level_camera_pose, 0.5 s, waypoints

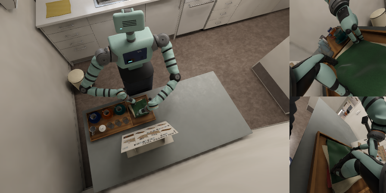R -130 1190 442, 1 100 0, 93 -1 -37, 0, tips 11 39 103, 18 37 104, 4 39 106. L -43 1176 338, 0 100 0, 95 -1 32, 81, tips 12 11 103, 18 -89 104, 3 -89 105. Base. Camera 2066, -2 92 40, 100 2 0
R468797360501600500593499463000t500500500i500500500m500500500 L489794335500600500595499532081t500500500i500500500m500500500 B500500500

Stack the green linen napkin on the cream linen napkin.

R468798360t505522489i497486492m501491494 L489796335499600500595501532081 B500499500
